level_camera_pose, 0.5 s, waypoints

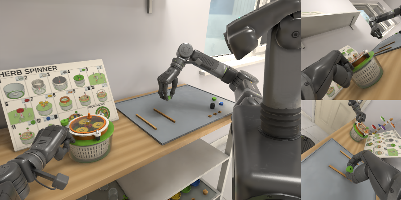R 90 353 842, 0 100 0, -77 0 -63, 16, tips 15 30 124, 24 61 125, 5 62 125, -10 42 56, -22 42 51. L -239 372 505, 12 64 76, -10 77 -63, 0, tips 21 -44 80, 17 -51 125, 6 -44 74, -10 -40 66, -22 -39 60. Base. Camera 467, 1 40 92, 100 -2 0
R523588461500600500423500437016t500500500i500500500m500500500r500500500l500500500 L440593376512564576490577437000t500500500i500500500m500500500r500500500l500500500 B500500500

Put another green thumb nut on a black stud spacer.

R497583442500600500443500418002t501516495i498490497m500493497 L440594376512564576490576436000i500501499r500499500
